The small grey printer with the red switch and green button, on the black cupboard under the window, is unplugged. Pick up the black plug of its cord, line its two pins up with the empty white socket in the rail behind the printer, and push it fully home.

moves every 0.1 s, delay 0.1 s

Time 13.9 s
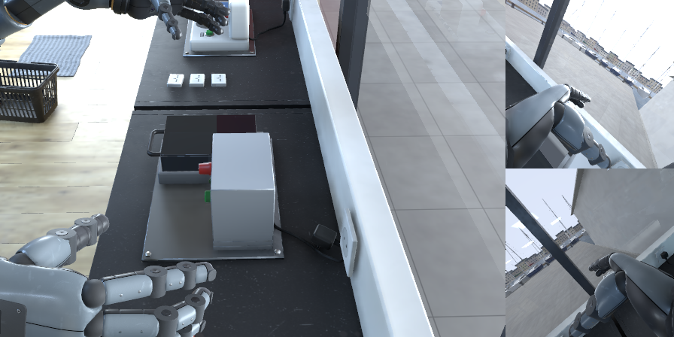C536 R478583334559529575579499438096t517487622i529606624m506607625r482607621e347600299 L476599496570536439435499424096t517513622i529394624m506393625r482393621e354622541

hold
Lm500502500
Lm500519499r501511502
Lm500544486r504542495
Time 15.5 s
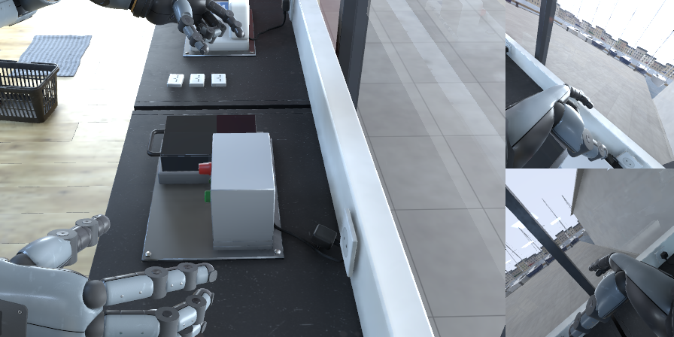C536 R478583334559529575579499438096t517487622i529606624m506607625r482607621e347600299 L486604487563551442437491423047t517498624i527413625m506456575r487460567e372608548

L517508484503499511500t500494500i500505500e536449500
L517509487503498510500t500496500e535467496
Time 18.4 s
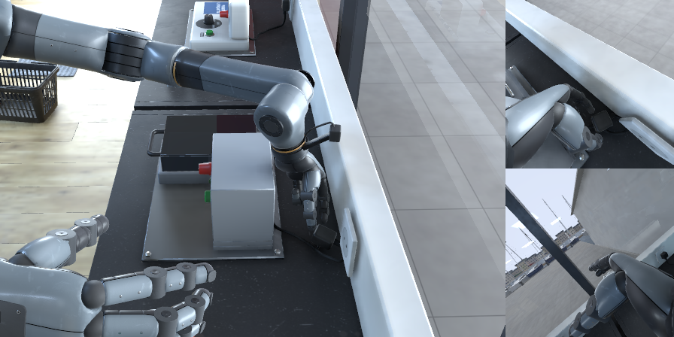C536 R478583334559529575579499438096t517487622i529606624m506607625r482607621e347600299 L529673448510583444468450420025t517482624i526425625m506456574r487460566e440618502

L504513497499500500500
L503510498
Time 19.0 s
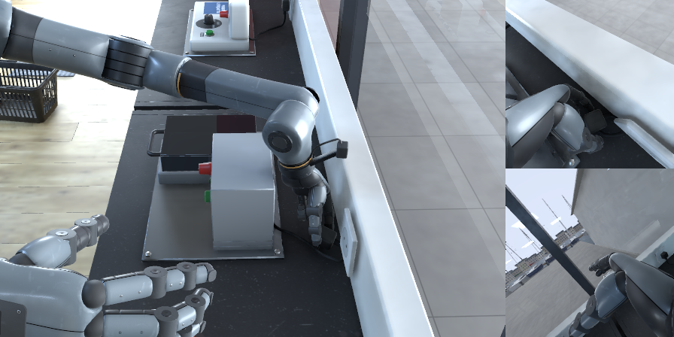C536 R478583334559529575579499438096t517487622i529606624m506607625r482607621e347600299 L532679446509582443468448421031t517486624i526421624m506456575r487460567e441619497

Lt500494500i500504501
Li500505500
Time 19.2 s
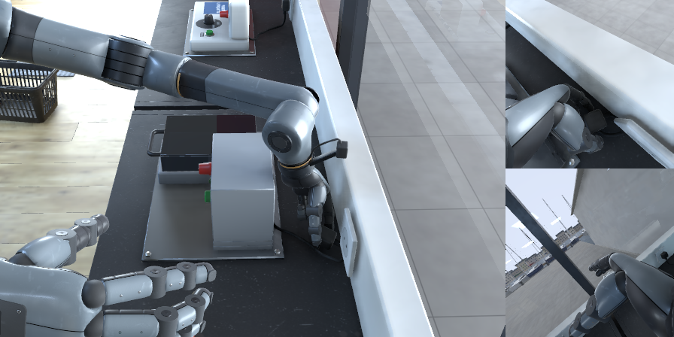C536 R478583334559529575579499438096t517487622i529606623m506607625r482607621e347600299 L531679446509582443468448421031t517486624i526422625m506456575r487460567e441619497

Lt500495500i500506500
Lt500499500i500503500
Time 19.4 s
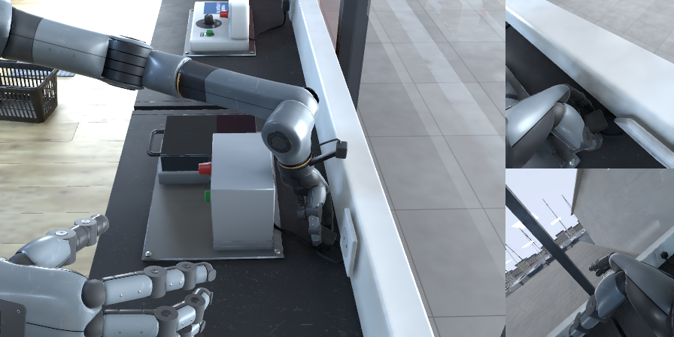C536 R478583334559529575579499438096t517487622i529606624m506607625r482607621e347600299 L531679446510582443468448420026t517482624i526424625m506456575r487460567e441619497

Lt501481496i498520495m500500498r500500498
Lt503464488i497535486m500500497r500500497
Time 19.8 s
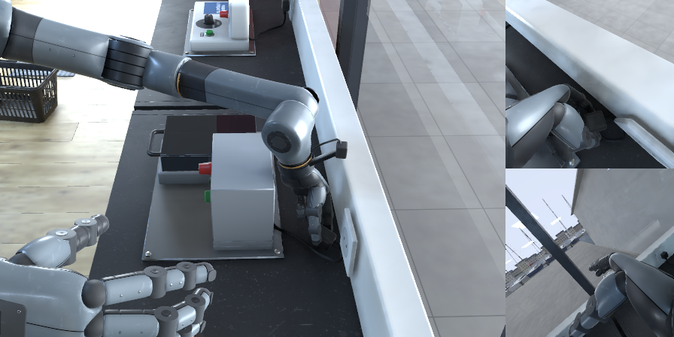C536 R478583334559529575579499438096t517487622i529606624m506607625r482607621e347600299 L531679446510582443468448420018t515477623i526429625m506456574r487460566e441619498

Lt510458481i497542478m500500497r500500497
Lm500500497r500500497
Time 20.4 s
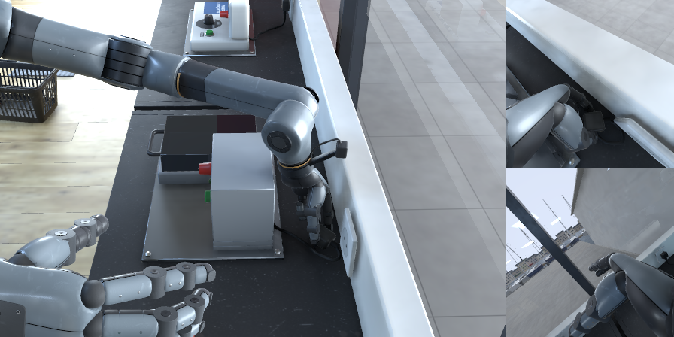C536 R478583334559529575579499438096t517487622i529606623m506607625r482607621e347600299 L531679446510582443468448420015t512474622i526429624m506456568r487460560e441619497

L492485499508513503500
L491479497511519503500
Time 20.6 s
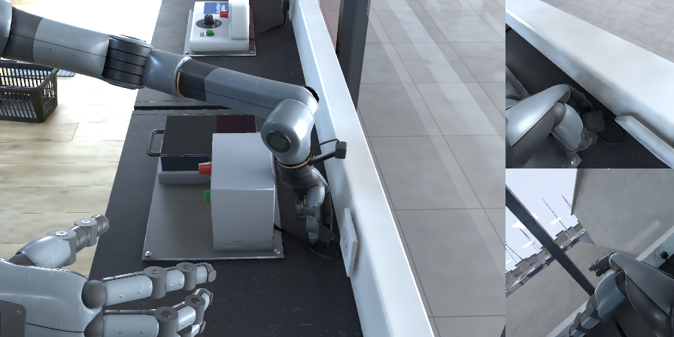C536 R478583334559529575579499438096t517487622i529606623m506607625r482607621e347600299 L530678446507583445466451420015t512474622i526429625m506456567r487459559e441619498

L490478495514523503500t513460482i497544477m500499498r500499499
L491479494514525503500
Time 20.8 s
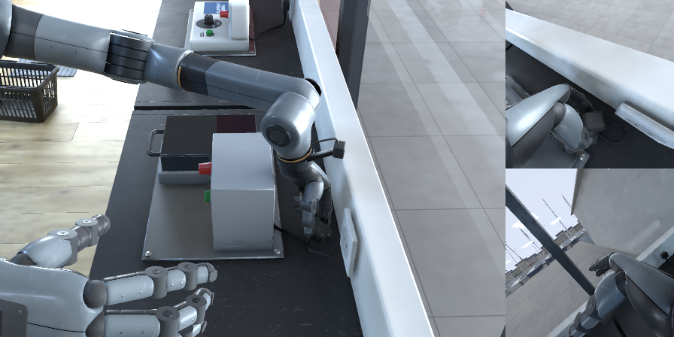C536 R478583334559529575579499438096t517487622i529606624m506607625r482607621e347600299 L528674446498588452456456422015t512474622i526429625m506456565r487459557e442616498

L493481493514526503500
L495484492513527502500
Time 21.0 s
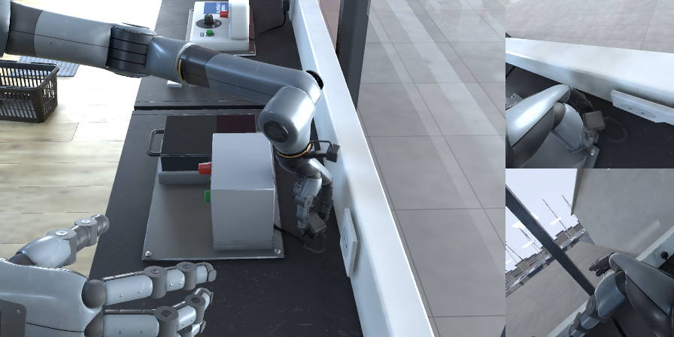C536 R478583334559529575579499438096t517487622i529606623m506607625r482607621e347600299 L526670444489592463442463427016t515475622i526429625m506455564r487458557e444612497

L496485491512527500500e504491496
L496486491511527499500
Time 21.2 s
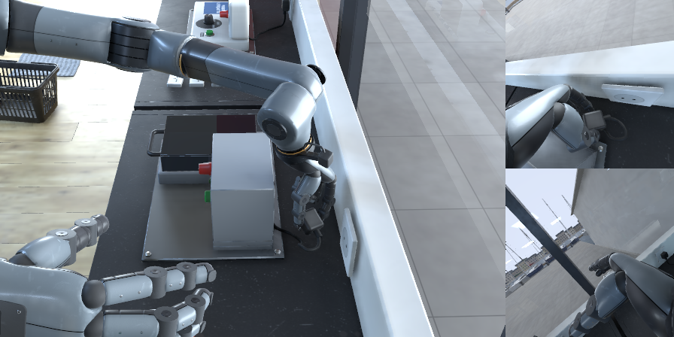C536 R478583334559529575579499438096t517487622i529606624m506607625r482607621e347600299 L524667443481595475429469436017t516475623i526429625m506455564r487458557e446609496

L496486491510528498500
L497487490510528497500
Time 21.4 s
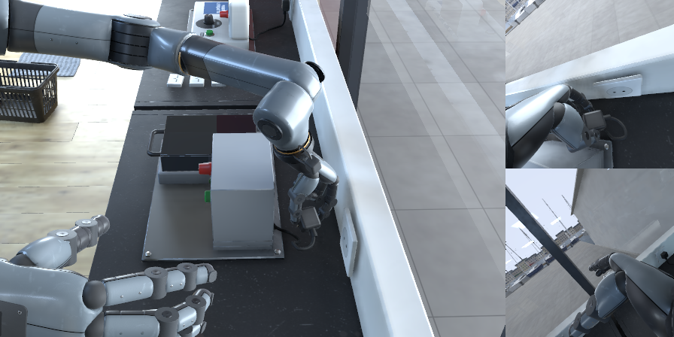C536 R478583334559529575579499438096t517487622i529606623m506607625r482607621e347600299 L523664442478597488417475450017t516475623i526429625m506455564r487458557e446607496

L497489491509528496500
L498489490509528495500
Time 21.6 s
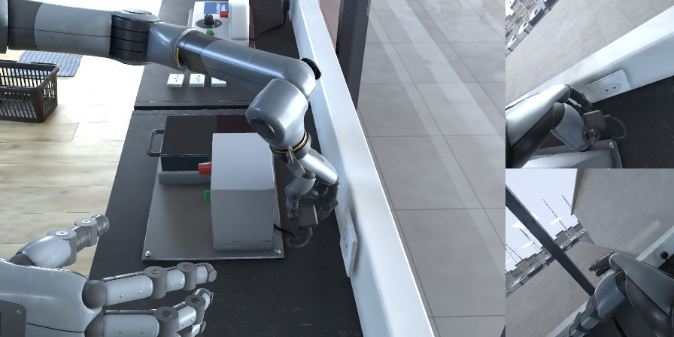C536 R478583334559529575579499438096t517487622i529606624m506607625r482607621e347600299 L523661440479598500408480467017t516475623i526429625m506455564r487458557e447605496

L498490490509527494500
L498491490508527493500
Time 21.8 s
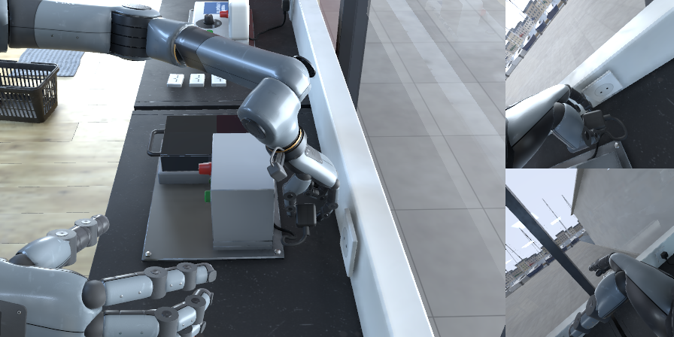C536 R478583334559529575579499438096t517487622i529606623m506607625r482607621e347600299 L522659438484598510402486485017t516475623i526429625m506455564r487458557e447603497

L498492491508527492500e496499511
L498493491508527491500
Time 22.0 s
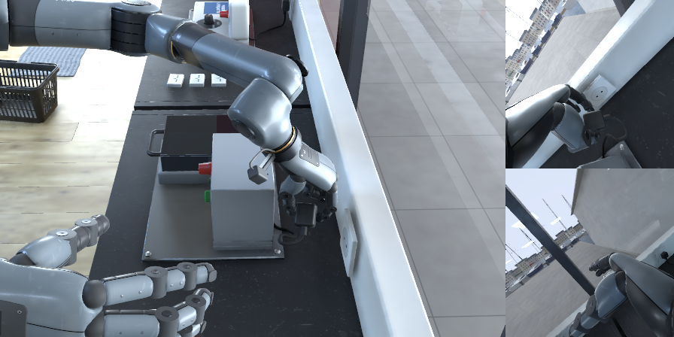C536 R478583334559529575579499438096t517487622i529606624m506607625r482607621e347600299 L522657436492598519401491505017t516475623i526429625m506455564r487458557e446602499

L499493491508526489500
L499495491509526488500
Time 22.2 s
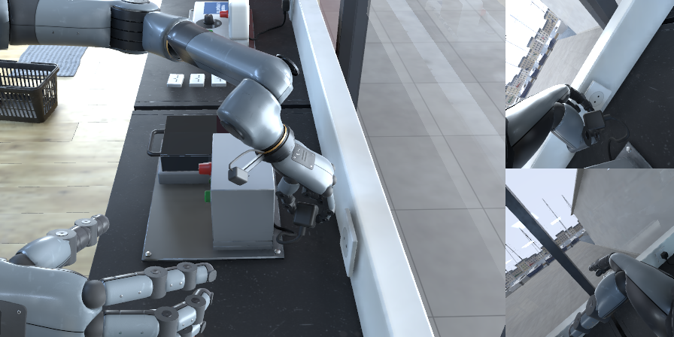C536 R478583334559529575579499438096t517487622i529606624m506607625r482607621e347600299 L522656435503597526403497524017t516475623i526429625m506455564r487458557e445602501

L500495491509525488500
L501496492510524487500e498483511
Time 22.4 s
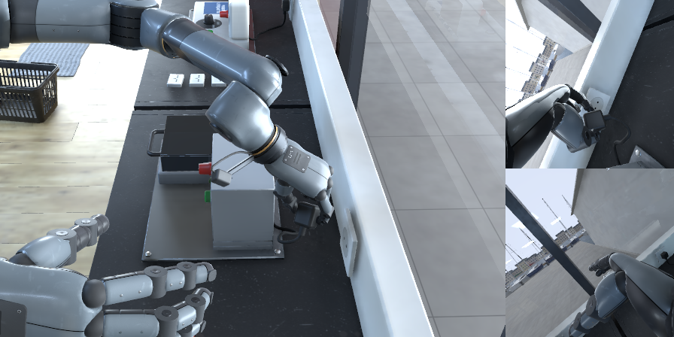C536 R478583334559529575579499438096t517487622i529606624m506607625r482607621e347600299 L523654433518594530410503543017t517475623i526429625m506455564r487458557e445601504

L501497492510524486500e501472506
L502499492510523485500e501469504
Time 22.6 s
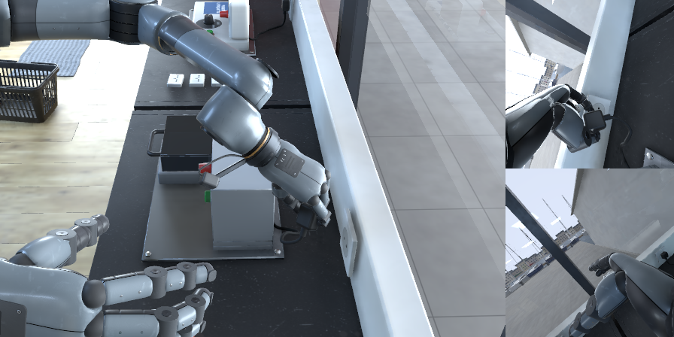C536 R478583334559529575579499438096t517487622i529606624m506607625r482607621e347600299 L524653431533589533420508559017t517475623i526429625m506455564r487458557e444598506

L503500493510522485500e502469499
L503501494510519486500e502474496
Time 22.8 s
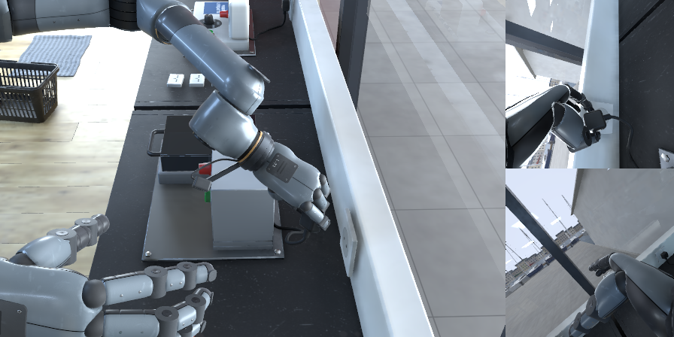C536 R478583334559529575579499438096t517487622i529606623m506607625r482607621e347600299 L525653429548582532432511573017t517475623i526429625m506455564r487458557e444591507

L504502496509516487500e502486496
L504504496508512489500e501496497
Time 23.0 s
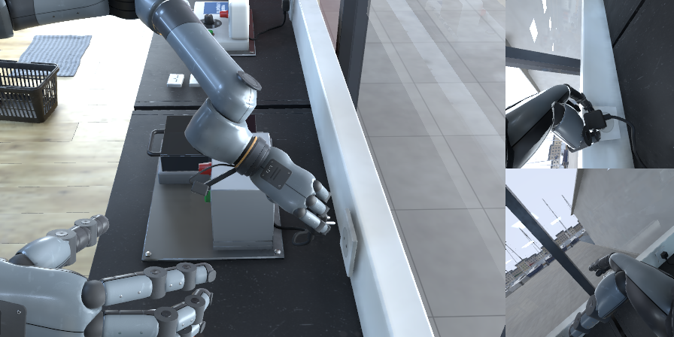C536 R478583334559529575579499438096t517487622i529606624m506607625r482607621e347600299 L526653428561573530445512583017t517475623i526429625m506455564r487458557e445586506

L504505498506509492500e501504499
L502502498503505496500e501503499
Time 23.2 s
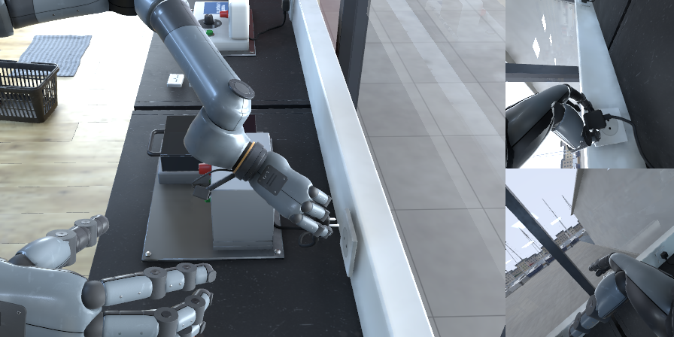C536 R478583334559529575579499438096t517487622i529606623m506607625r482607621e347600299 L527654427570566528454511588017t517475623i526429625m506455564r487458557e445585505

hold
hold
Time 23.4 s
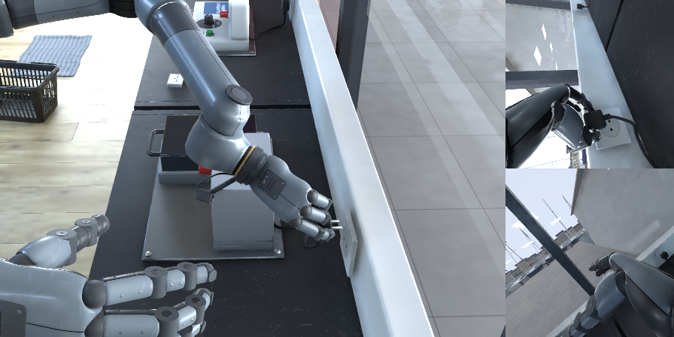C536 R478583334559529575579499438096t517487622i529606623m506607625r482607621e347600299 L528654426573563527458511590017t518475623i526429625m506455564r487458557e445585505

hold
hold
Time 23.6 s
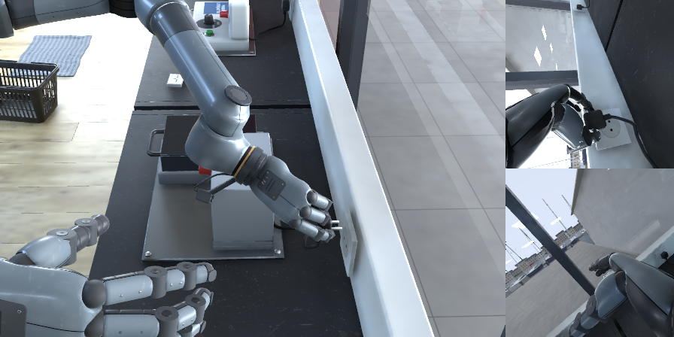C536 R478583334559529575579499438096t517487622i529606624m506607625r482607621e347600299 L528654426573562526458511590017t518475623i526429625m506455564r487458557e445585505

hold
L500499501
L500499502501500499500
hold
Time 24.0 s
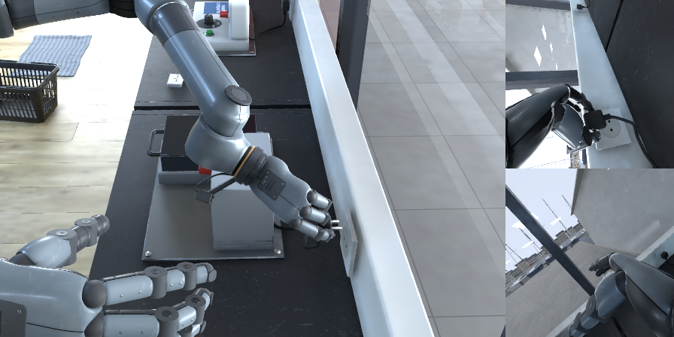C536 R478583334559529575579499438096t517487622i529606624m506607625r482607621e347600299 L528654426573563527458511590017t518475623i526429625m506455564r487458557e445585505

L499500500
hold
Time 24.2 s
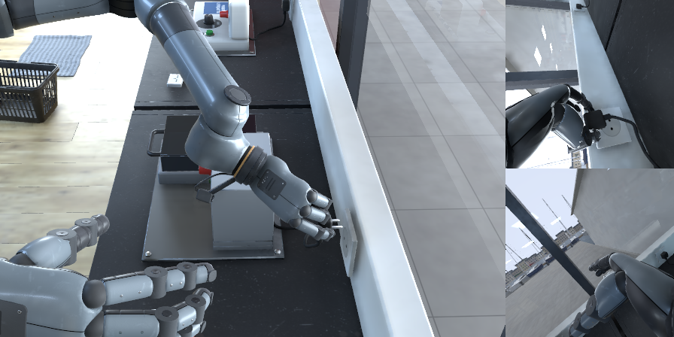C536 R478583334559529575579499438096t517487622i529606623m506607625r482607621e347600299 L528654427574562527458510590017t518475623i526429625m506455564r487458557e445585506

hold
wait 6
Lt506459481r500499500
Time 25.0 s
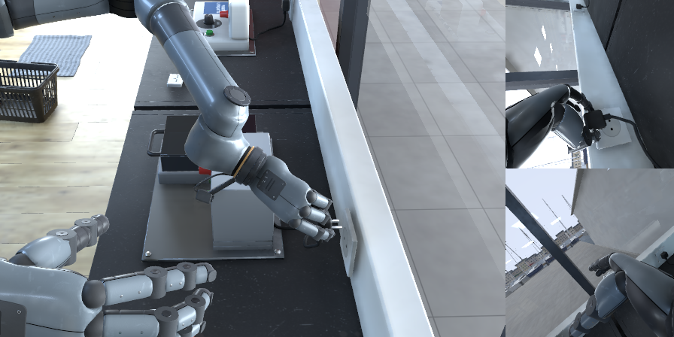C536 R478583334559529575579499438096t517487622i529606623m506607625r482607621e347600299 L528654426574562527458510590017t518475623i526429625m506455564r487458557e445586505

hold
hold
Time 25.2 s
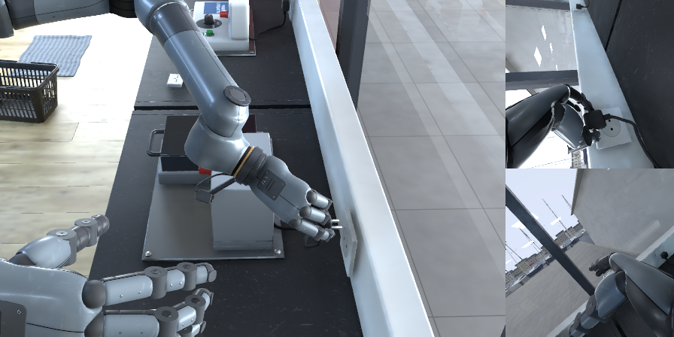C536 R478583334559529575579499438096t517487622i529606623m506607625r482607621e347600299 L528654426574562527458510590017t517475623i526429625m506455564r486457557e445586505

hold
hold
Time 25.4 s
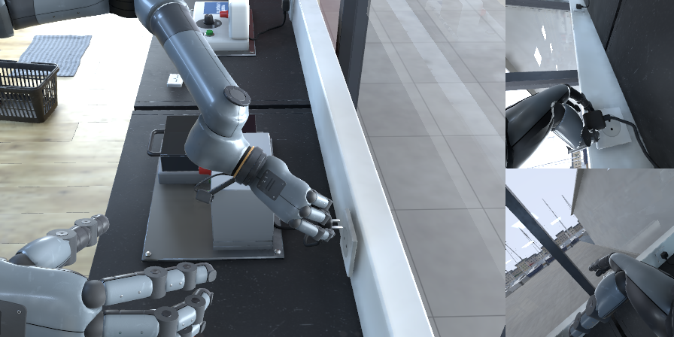C536 R478583334559529575579499438096t517487622i529606624m506607625r482607621e347600299 L528654426574562527458510590017t516475623i526429625m506455564r486457557e445585505

hold
hold
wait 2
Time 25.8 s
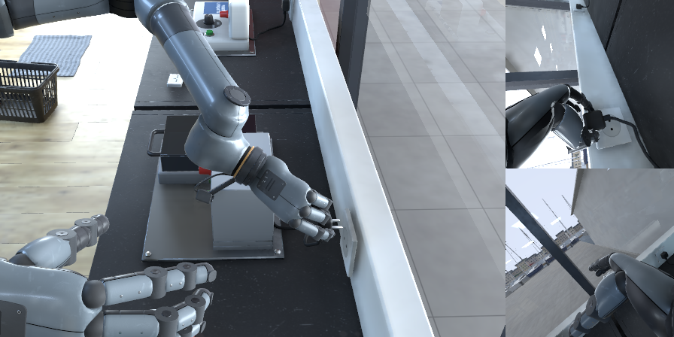C536 R478583334559529575579499438096t517487622i529606623m506607625r482607621e347600299 L528654426574562527458510590017t515475623i526429625m506455564r486457557e445585505

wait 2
R500503500 L500503500
R500510500e500510500 L500511500e500510500
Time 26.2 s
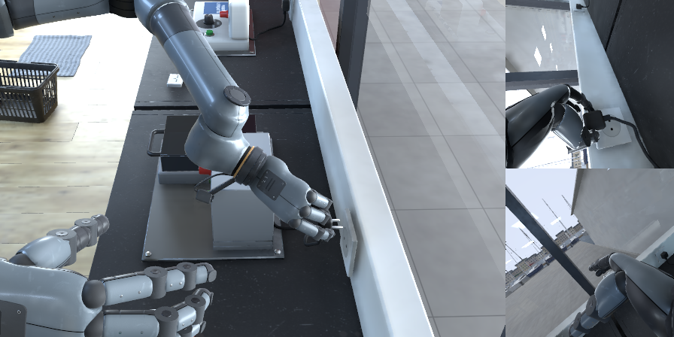C536 R478583334559529575579499438096t517487622i529606624m506607625r482607621e347600299 L528654426574562527458510590016t515475623i526429625m506455564r486457557e445585505

R500519501e499518500 L499519501e500518500
R500523500e499523500 L500523501e500522501
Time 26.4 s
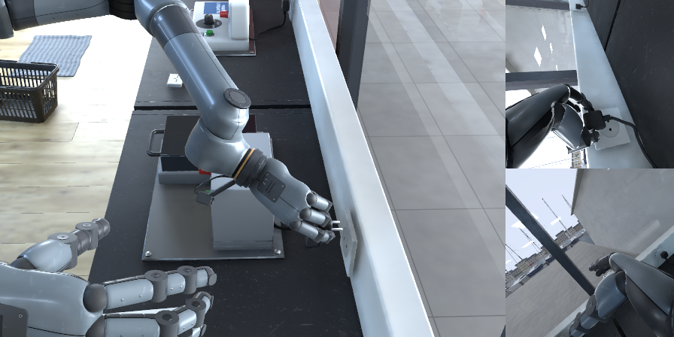C536 R478585334559529575579499438096t517487622i529606624m506607625r482607621e347602299 L528656426574562527458511590016t515475622i526429625m506455564r486457557e445587505

R500521500e500522500 L501520500e500521500
R499516500e500518500 L500516500e500517501
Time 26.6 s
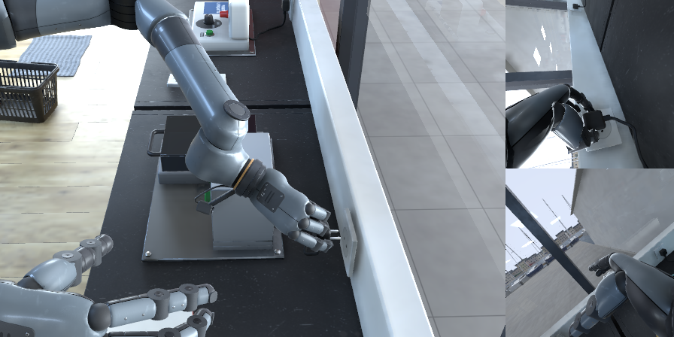C536 R478590334559529575579499438096t517487622i529606624m506607625r482607621e347607299 L528661426574562527458510590016t515475622i526429625m506455564r486457557e445592505

R499508501e501510500 L499507501t510459482
hold
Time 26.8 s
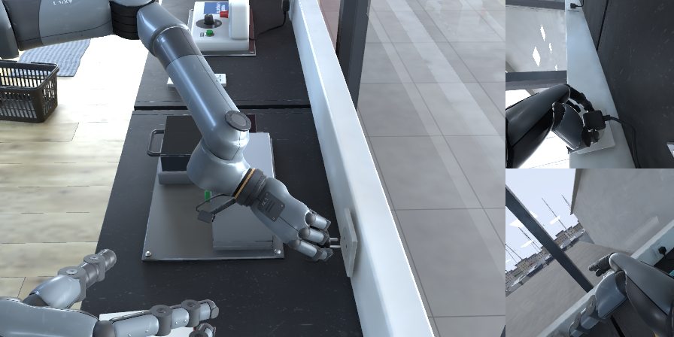C536 R478594334559529575579499438096t517487622i529606624m506607625r482607621e347611299 L528665426574562527458510590016t515475622i526429625m506455564r486457557e445597505

L499499500
hold
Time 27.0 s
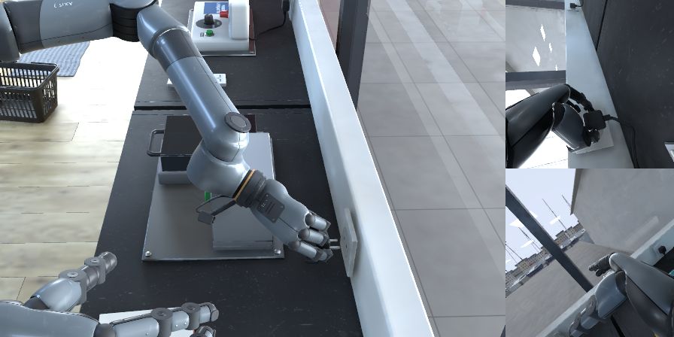C536 R478594334559529575579499438096t517487622i529606624m506607625r482607621e347612299 L528665426574562527458511590017t516475623i526429625m506455564r486457557e445597506

hold
hold
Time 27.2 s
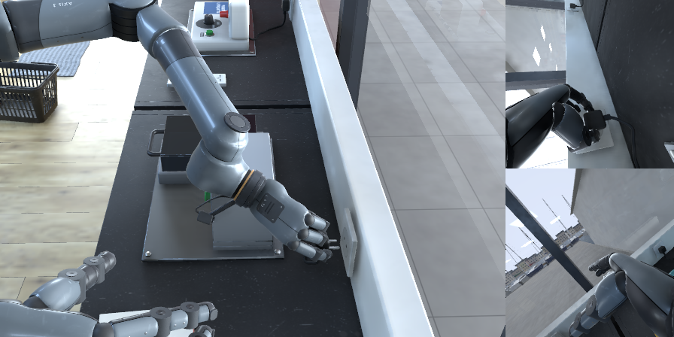C536 R478594334559529575579499438096t517487622i529606623m506607625r482607621e347612299 L528666426574562527458510590017t517475623i526429625m506455564r486457557e445597505

hold
hold
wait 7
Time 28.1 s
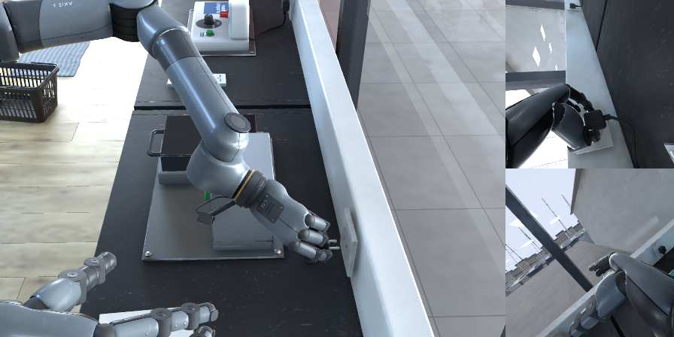C536 R478594334559529575579499438096t517487622i529606623m506607625r482607621e347612299 L528666426574562527458510590017t517475623i526429625m506455564r486457557e445597505

hold
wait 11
L501500501502501500500
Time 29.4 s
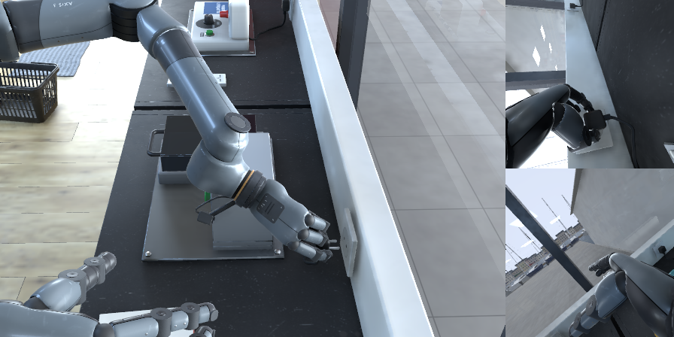C536 R478594334559529575579499438096t517487622i529606624m506607625r482607621e347612299 L528666426574562527458510590017t517475623i526429625m506455564r486457557e445597505

L502500502504502499500
L503501503505502498500
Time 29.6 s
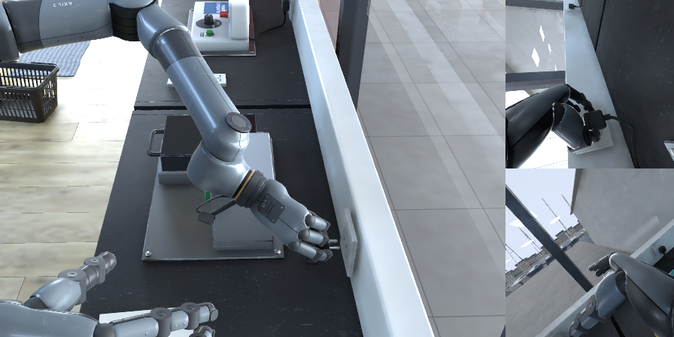C536 R478594334559529575579499438096t517487622i529606623m506607625r482607621e347612299 L528666427574561527459509591017t517475623i526429625m506455564r486457557e445597505

L503501503506502498500
L503501502505502498500
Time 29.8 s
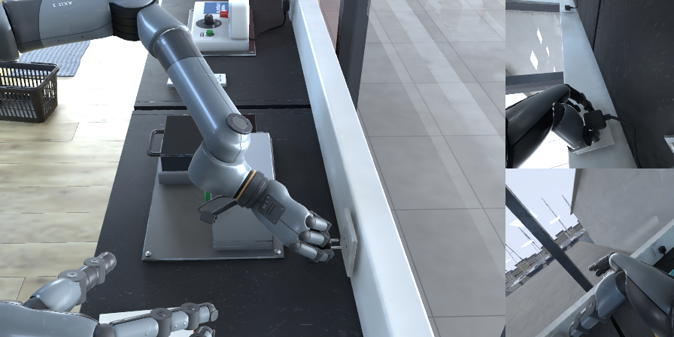C536 R478594334559529575579499438096t517487622i529606623m506607625r482607621e347612299 L529666427576559529461506592017t517475623i526429625m506455564r486457557e445596505

L502500502504501498500e502496495
L503500502e502493494
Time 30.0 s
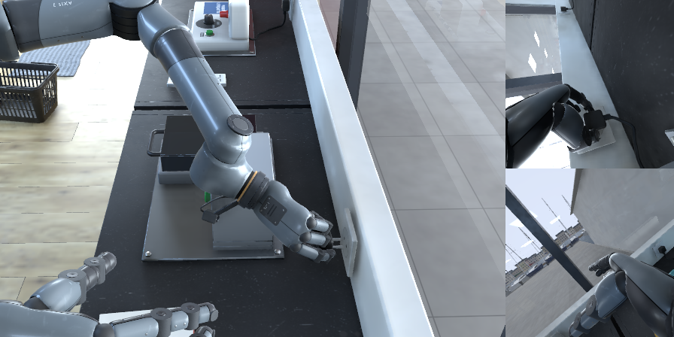C536 R478594334559529575579499438096t517487622i529606623m506607625r482607621e347612299 L530666428577557530462504592017t517475623i526429625m506455564r486457557e446596504

L504499500e502492493
L505499500e502494494
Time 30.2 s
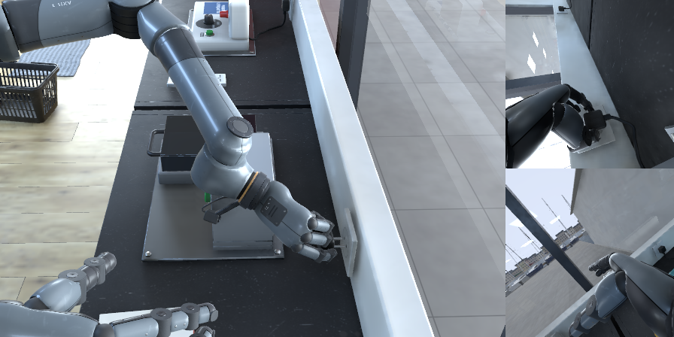C536 R478594334559529575579499438096t517487622i529606624m506607625r482607621e348612299 L531666428577556530462503592017t517475623i526429625m506455564r486457557e446594503

L505500501
L506499501
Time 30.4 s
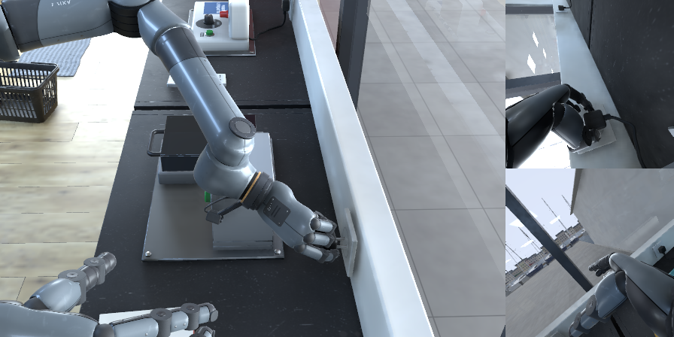C536 R478594334559529575579499438096t517487622i529606623m506607625r482607621e348612299 L532666428577556530462502592017t517475623i526429625m506455564r486457557e447593501

L506500501
L507499501
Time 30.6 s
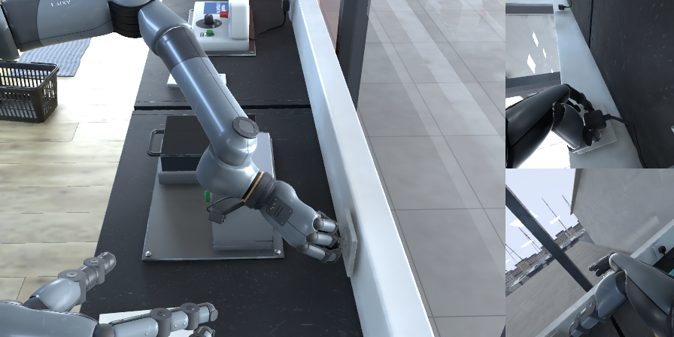C536 R478594334559529575579499438096t517487622i529606623m506607625r482607621e347612299 L533666428577556530462503592017t517475623i526429625m506455564r486457557e447593501

L508500501
L509500501
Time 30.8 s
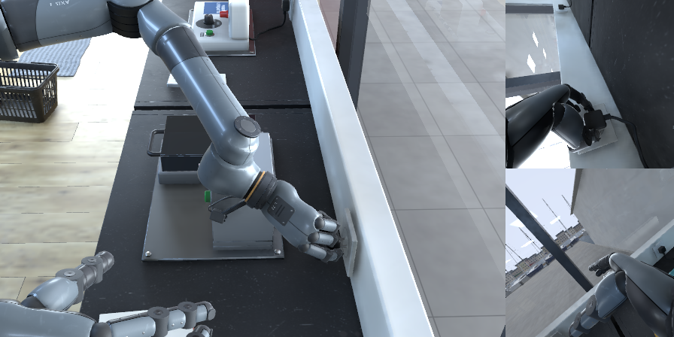C536 R477594334559529575579499438096t517487622i529606623m506607625r482607621e347612299 L533666428577556530462502592017t518475623i526429625m506455564r486457557e447593500

L508500501t506459481
hold
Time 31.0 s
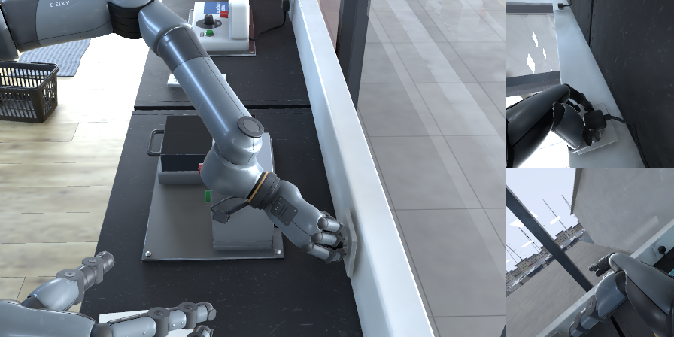C536 R477594334559529575579499438096t517487622i529606623m506607625r482607621e347612299 L534666428577556530462502592017t518475623i526429625m506455564r486457557e447593500

hold
L505500501
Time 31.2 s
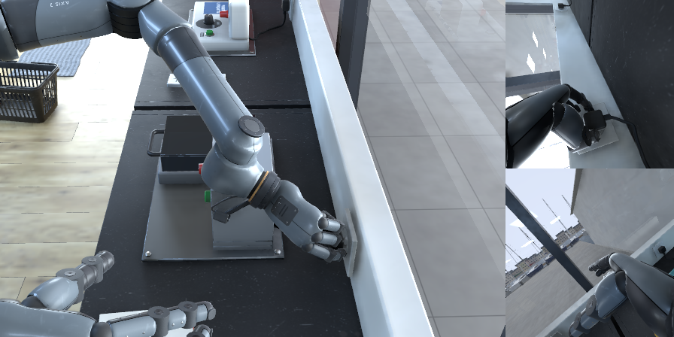C536 R477594334559529575579499438096t517487622i529606624m506607625r482607621e348612299 L534666428577556530462502592017t517475623i526429625m506455564r486457557e447593500

hold
Lt506463485i497540480
L503500501t502482495i498520494
L501500501500500500500t500501500i500499500
L500500501
